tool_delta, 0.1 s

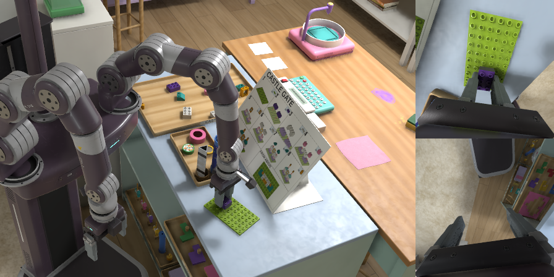R -183 1178 843, 0 100 0, 61 0 79, 94. L 146 1292 1113, 0 100 0, -70 0 -71, 31. Base. Camera 1325, 5 68 73, 100 -7 0

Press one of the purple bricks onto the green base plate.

R500500500 L499500506500500500470 B500500500
